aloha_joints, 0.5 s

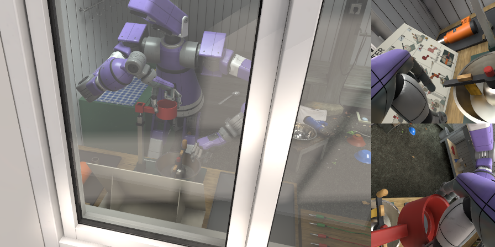R joints 86 20 -49 112 98 -88 -55, 362 61 353, 28 26 -93, -70 71 -1, 76, tips 15 2 124, 24 94 125, 6 93 125, -10 43 56. L joints 72 78 -74 111 116 -33 -51, 428 221 174, 13 -22 -97, -49 83 -26, 23, tips 15 -20 124, 15 -73 125, 7 -44 74, -10 -40 66. Torso joints 493. Base. Camera 1659 399 1087, -84 -17 -51, -22 97 5
[1.258, 1.356, -1.295, 1.939, 2.020, -0.568, -0.894, 0.24, 0.015, -0.020, 0.124, 0.015, -0.073, 0.125, 0.007, -0.044, 0.074, -0.010, -0.040, 0.066, 1.502, 0.353, -0.863, 1.952, 1.709, -1.541, -0.968, 0.80, 0.015, 0.002, 0.124, 0.024, 0.094, 0.125, 0.006, 0.093, 0.125, -0.010, 0.043, 0.056, 0.493, 0.000, 0.000, 0.000]

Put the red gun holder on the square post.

[1.258, 1.356, -1.295, 1.939, 2.020, -0.567, -0.895, 0.25, 0.015, -0.020, 0.124, 0.015, -0.074, 0.125, 0.007, -0.044, 0.075, -0.010, -0.040, 0.066, 1.460, 0.365, -0.885, 1.964, 1.674, -1.522, -0.982, 0.64, 0.016, 0.033, 0.122, 0.023, 0.077, 0.125, 0.006, 0.079, 0.124, -0.010, 0.043, 0.056, 0.493, 0.000, 0.000, 0.000]
